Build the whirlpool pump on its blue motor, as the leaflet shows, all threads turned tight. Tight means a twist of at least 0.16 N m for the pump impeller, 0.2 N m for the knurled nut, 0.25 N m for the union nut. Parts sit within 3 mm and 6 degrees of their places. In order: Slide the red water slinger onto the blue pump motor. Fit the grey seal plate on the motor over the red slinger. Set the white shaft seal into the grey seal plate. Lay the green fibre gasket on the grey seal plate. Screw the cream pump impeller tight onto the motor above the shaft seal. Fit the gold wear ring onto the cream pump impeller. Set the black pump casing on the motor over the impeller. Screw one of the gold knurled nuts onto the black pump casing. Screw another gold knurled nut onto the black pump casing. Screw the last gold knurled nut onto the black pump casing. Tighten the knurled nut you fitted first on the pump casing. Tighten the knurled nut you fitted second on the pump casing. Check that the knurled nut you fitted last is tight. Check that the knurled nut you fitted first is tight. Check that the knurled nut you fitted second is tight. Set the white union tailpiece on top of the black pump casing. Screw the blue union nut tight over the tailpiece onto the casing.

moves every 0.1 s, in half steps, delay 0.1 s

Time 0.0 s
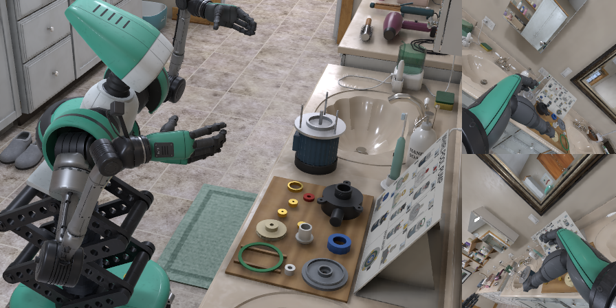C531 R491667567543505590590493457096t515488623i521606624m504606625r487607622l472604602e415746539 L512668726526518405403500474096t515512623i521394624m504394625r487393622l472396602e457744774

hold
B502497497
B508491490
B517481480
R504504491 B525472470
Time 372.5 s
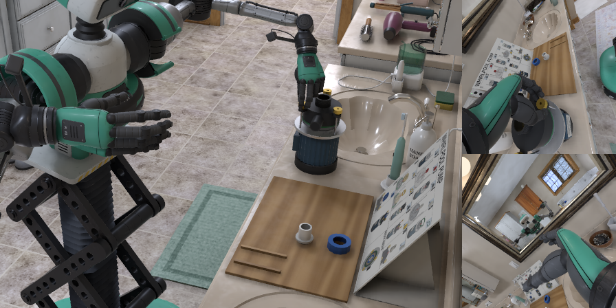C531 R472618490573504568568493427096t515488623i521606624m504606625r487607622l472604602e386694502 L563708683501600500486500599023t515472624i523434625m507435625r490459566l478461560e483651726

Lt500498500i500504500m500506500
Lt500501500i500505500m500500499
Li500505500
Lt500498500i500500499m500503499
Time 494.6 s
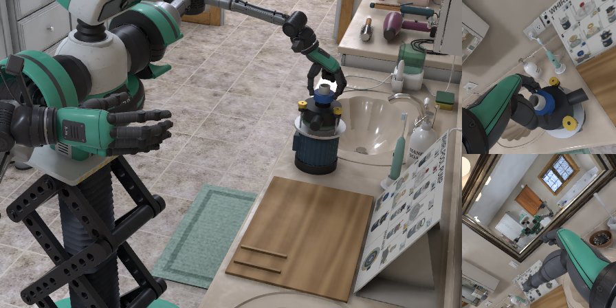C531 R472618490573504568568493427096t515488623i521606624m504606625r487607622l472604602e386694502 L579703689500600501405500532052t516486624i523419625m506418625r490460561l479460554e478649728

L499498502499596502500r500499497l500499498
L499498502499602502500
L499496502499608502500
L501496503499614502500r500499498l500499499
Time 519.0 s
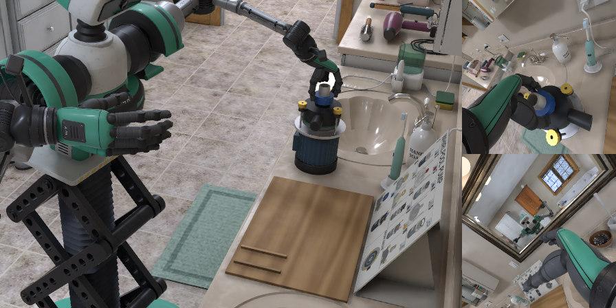C531 R472618490573504568568493427096t515488623i521606624m504606625r487607622l472604602e386694502 L579704689501600500412501452058t515489625i524416625m506416626r490460566l478461560e486645724

L498500499500522500500t500496500i500499500
L498500499499536502500t500498500i500502500m500503500
L498500499499558502500t500491499i499508500m500508499r500500498l501499498
L499500502499576502500t500482497i499512499m500513498r500500497
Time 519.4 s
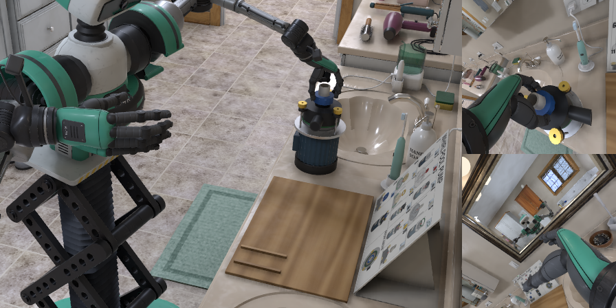C531 R472618490573504568568493427096t515488623i521606624m504606625r487607622l472604602e386694502 L579705689501600500406501465056t516487625i524416625m506416625r490460566l478461560e483643725

L497500501500582500500t500479496i499512499m500513497l501500497
L497500501498582499500t500478496i499513498m500514497r500500497l501500497
L497500501498582499500r500500497
L499498502498582499500r500500497l500500498
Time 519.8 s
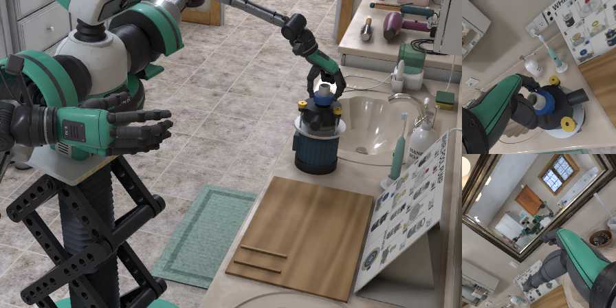C531 R472618490573504568568493427096t515488623i521606624m504606625r487607622l472604602e386694502 L579705689500600501402500519052t516485624i524418625m506418625r490460563l479461557e479641726

L498498499498562499500r500500497l500500498
L498498499498532499500
Lt500478496i499512499r500499497l500499498
hold
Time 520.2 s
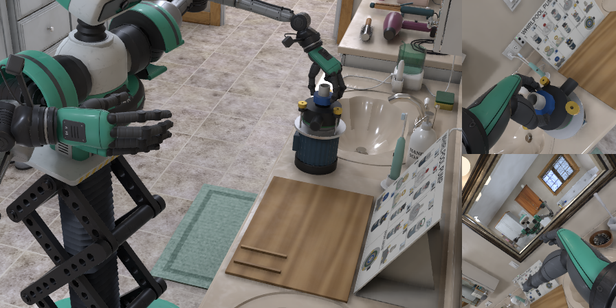C531 R472618490573504568568493427096t515488623i521606624m504606625r487607622l472604602e386694502 L579705689501600500418501557052t516485624i524419625m505419625r490460559l479461554e480644727

hold
L498498499500518500500r499499499l500499498
L498498499500544500500
L498498499500546500500
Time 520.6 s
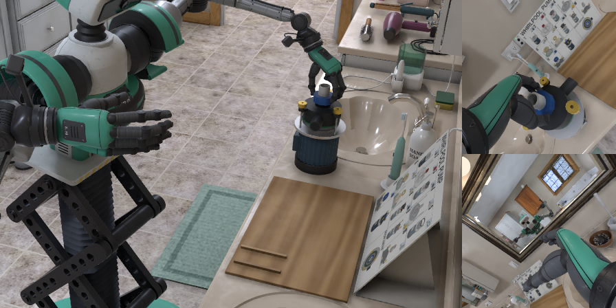C531 R472618490573504568568493427096t515488623i521606624m504606625r487607622l472604602e386694502 L579705689501600500423501564052t516485624i523419625m505419625r490459557l479459552e482646726

L499498497500528500500t498478496r500499499l500499499
hold
Lt494477496m502512498r500499499
Lt496479496m501511498
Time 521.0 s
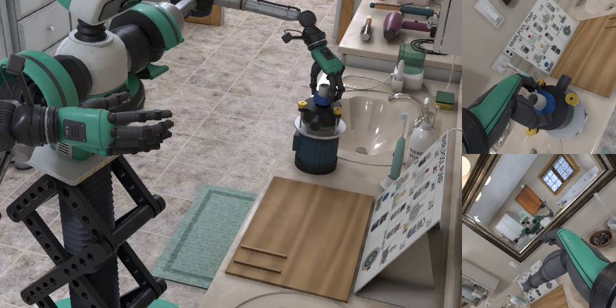C531 R472618490573504568568493427096t515488623i521606624m504606625r487607622l472604602e386694502 L579705690501600500434501576051t519485625i523419625m504420625r490458556l478458551e484648726

L496498498499500502500t497490499i500506500m501506499
L496500498499498502500t500501500i500499500m500500499
L496500498500494500500m500499500
L496500498500490500500t500501500i500498500m500498500
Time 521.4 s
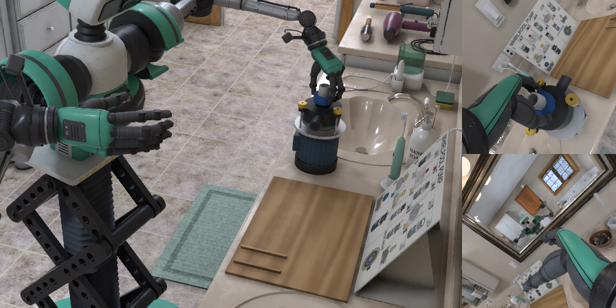C531 R472618490573504568568493427096t515488623i521606624m504606625r487607622l472604602e386694502 L579705689501600500433500575054t519487625i523418626m504418625r490457556l478458551e484648726

L498498499500488500500t500502500i500498500m500498500
L500498500500486500500t500503500i500497500m500497500
L500498500500488500500t499505500i500497500m501496500r500502503l501502502
L500500500t497504500m501498500r500502506l500502503
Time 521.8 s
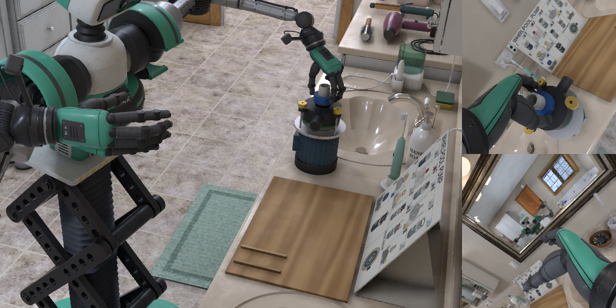C531 R472618490573504568568493427096t515488623i521606624m504606625r487607622l472604602e386694501 L579704689500600500427500568059t519489625i523415625m504415625r490457556l478458551e482646726

Lm502499500r500501505l501502506
Lt497501500r500500503l500501503
Lt498500500i501500500r500500505l501501506
Lt499496500i501504500m500505500
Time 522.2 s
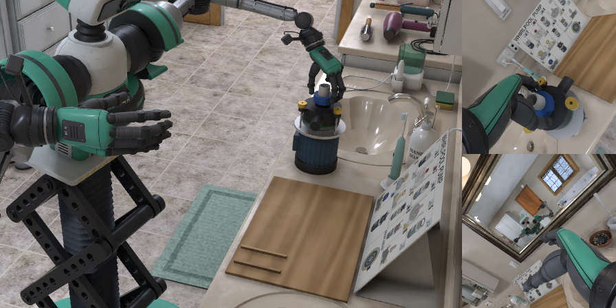C531 R472618490573504568568493427096t515488623i521606624m504606625r487607622l472604602e386694502 L579705689501600500426500567064t516492625i523414626m506414625r490459562l478461556e482646726

hold
Li500505500m500505500
Lt500496500i500505500m501500500
Lt500496500i500505500m500499500
Li499500500
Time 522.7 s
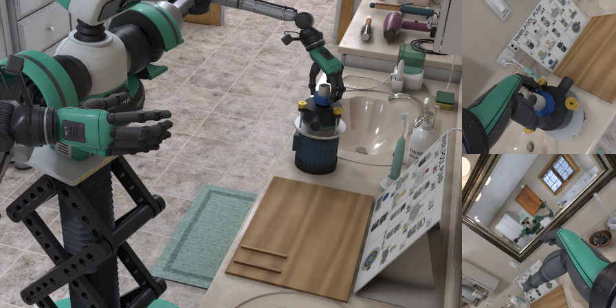C531 R472618490573504568568493427096t515488623i521606624m504606625r487607622l472604602e386694502 L579705689501600500426500567055t515487625i524418626m506416625r490459566l479461560e482646726

Lt500495500i499503500m500504500l500500499
Lt501486498i499508499m500509499r500500498l500500498
Lt501476495i499514498m500513497r500500497l501500497
Lt501476495i499514498m500513497
L499498502498504499500t501474495i499516498m500515497r500500497l501499497
L499498502499512497500r500500497
L499498502499524497500l500500498
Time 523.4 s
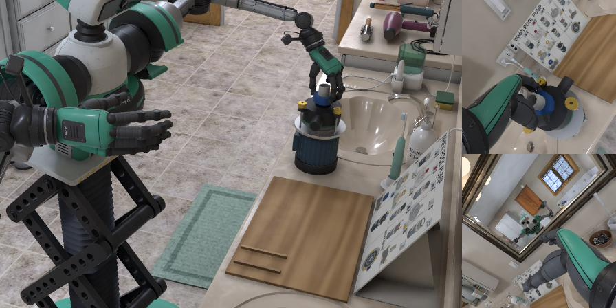C531 R472618490573504568568493427096t515488623i521606624m504606625r487607622l472604602e386694502 L579705689501600499427501569051t516485624i524420625m506419625r490459562l479461556e482646726

L499498502500538500500r500500497l500500498
L498498499500536500500
Lt494474495m500513497r500499497l500499498
L496498498
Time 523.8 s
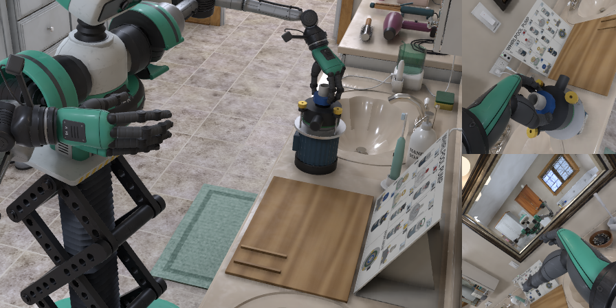C531 R472618490573504568568493427096t515488623i521606624m504606625r487607622l472604602e386694502 L580705690501600500441501581051t522485625i523420626m505420625r490459559l479460554e485649725

Lt490474494l500499498
Lr500499498
L496498498500512500500t489474494m502512497l500499499
L498498499500522500500
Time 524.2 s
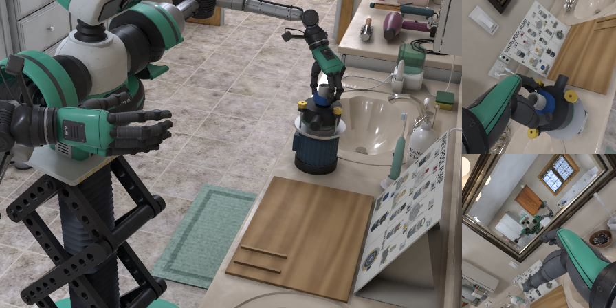C531 R472618490573504568568493427096t515488623i521606624m504606625r487607622l472604602e386694502 L579705689502600500443501582050t521485625i523420626m505420625r490458557l479459552e486649725

L498498499498524499500t488475494r499499499
hold
Lt486474494
hold
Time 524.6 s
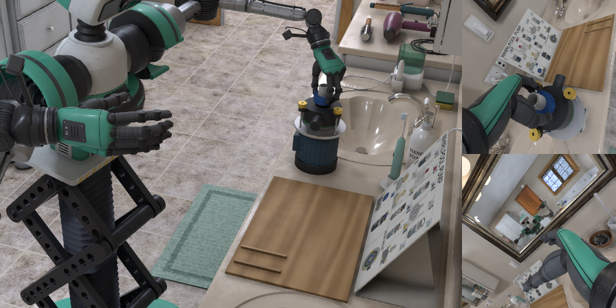C531 R472618490573504568568493427096t515488623i521606624m504606625r487607622l472604602e386694502 L579705689502600499451502587050t521485625i523419626m505420625r490457556l478459551e487650724

Lt488475494i500515498
Lt494489499i500507500m501506499
Lt500501500i500499500m500500501
Lm500499500
L497500501500504500500t499501500i500498500m500498500
Lt499502500i500498500m500498499
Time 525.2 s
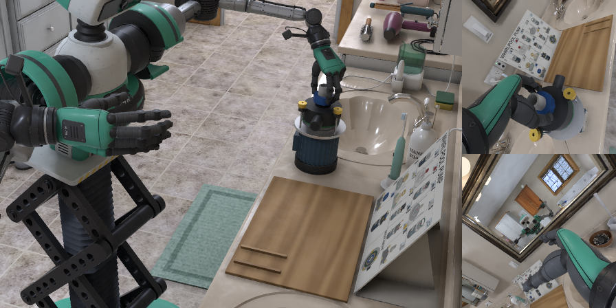C531 R472618490573504568568493427096t515488623i521606624m504606625r487607622l472604602e386694502 L579704689502600499452502588054t522487625i523418626m504418626r490457556l478459551e488650724

Lt499503500i500497500m500497500
L500500500t497508500i500494500m501493500r500501502l501502502
Lt495506500m502494500r500502506l501502505
Li500498500m502498500r500501504l501502505
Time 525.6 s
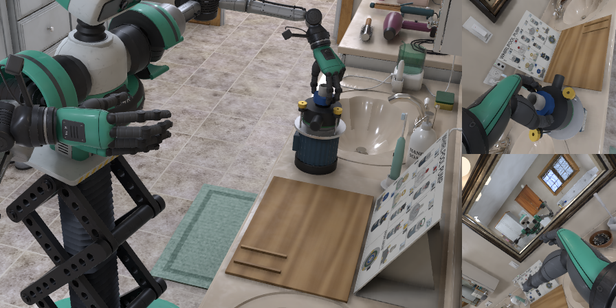C531 R472618490573504568568493427096t515488623i521606624m504606625r487607622l472604602e386694502 L579705689502600499453502588065t520492625i523413626m505412626r490458557l479460552e488650724

Lt496501500r500501507
Ll500500502
Lr500501504l500500502
Lr500500502
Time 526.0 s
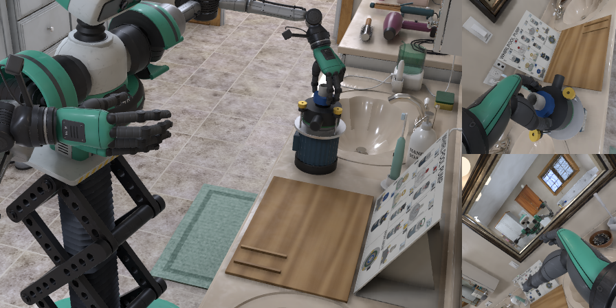C531 R472618490573504568568493427096t515488623i521606624m504606625r487607622l472604602e386694502 L579705689502600499453502588068t515495625i523412626m506412626r490460565l478461558e488650724

Ll500500502
Lt500502500i500499500
Lt500497500i500503500m500505500
Lt500497500
Lm500505499
Lt500497499i500503499m500506499
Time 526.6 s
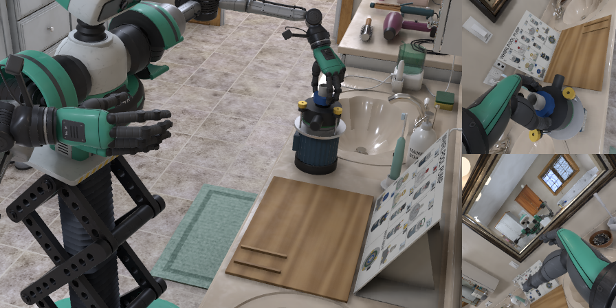C531 R472618490573504568568493427096t515488623i521606624m504606625r487607622l472604602e386694502 L579705689502600499453502588059t516491624i523416625m506417625r490460566l478461559e488650724

Li500503500m500501500
Lt499497500i500504500
Lt499495500i500505500
Lt500495500
Lt500501500i500499500
Lt501491500i500505500m500506499r500500499
Lt501481498i499510499m500511498r500500497l501499498
Lt502474495i499514498m500514497
L500498500500506500500r500500497l501499497
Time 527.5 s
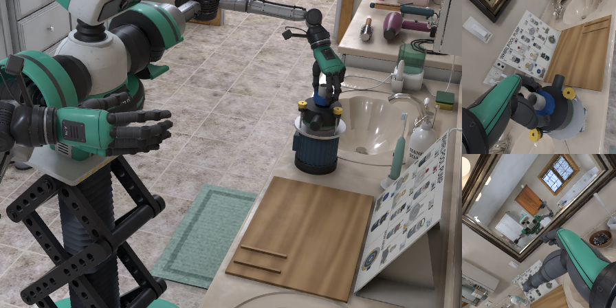C531 R472618490573504568568493427096t515488623i521606624m504606625r487607622l472604602e386694502 L579705689502600499453502588053t515486625i524419625m506418626r490460564l479460558e488650724

L500498500502512501500t502474495i499515498m500515497r500500497
L500498500502524501500l500500498
L498498499502538501500t500474495r500500497l500500498
L498498499500536500500t498474495m500513497l500500498
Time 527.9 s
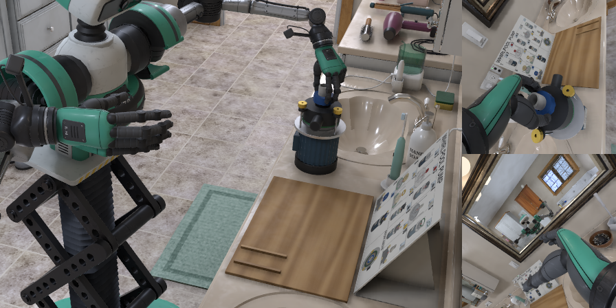C531 R472618490573504568568493427096t515488623i521606624m504606625r487607622l472604602e386694502 L580705689502600500467501594052t520486625i523419625m505419626r490460561l479460555e492652722

L496498500500522500500t494474494i500516498r500499497l500499498
Lt491474494r500499497l500499498
hold
Lt494476495i499514498l500500499
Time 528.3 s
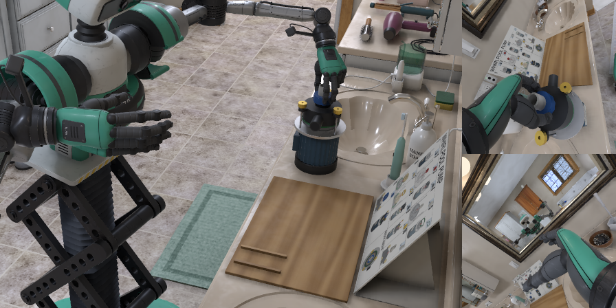C531 R472618490573504568568493427096t515488623i521606624m504606625r487607622l472604602e386694501 L579705689502600500475501597051t521485625i524420625m505419626r490459557l478459552e493653721

Lt495488499i500507500m501506499
Lt501500500i500499500m500501500r500500501l500500501
Lt500501500m500499500
Lt500502500i500498500m500499500
Lt500502500i500498500m500498500
Lt500503500i500497500m500497500
Lt497507500i500494500m501493500r500500502l501501502
Lt495506500i500496500m501495500r500501504l501501504
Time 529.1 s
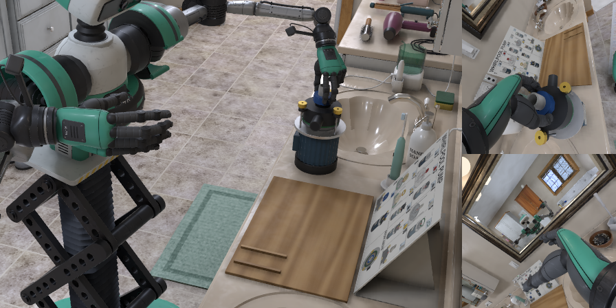C531 R472618490573504568568493427096t515488623i521606624m504606625r487607622l472604602e386694502 L579704690502600500476501597059t522489625i524416626m504415626r490459558l478459553e494653721

Lt495504500m501498500l500500503
Lt496501500l500500503
Lm501501500r500500502
Lr500500502
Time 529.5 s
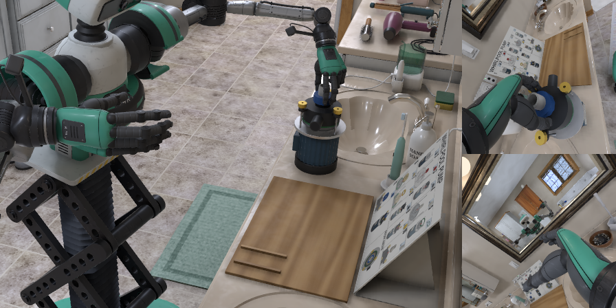C531 R472618490573504568568493427096t515488623i521606624m504606625r487607622l472604602e386694502 L579704689502600500476501597067t516494625i524412626m506412626r490460562l478460557e494653721

Lr500500502l500500501
Lr500500502
Lt500502500i500498500m500499500r500500502
L500490500t500507500i500493500m500494500l500501501
L500472500i500494500
L500448500l501501501
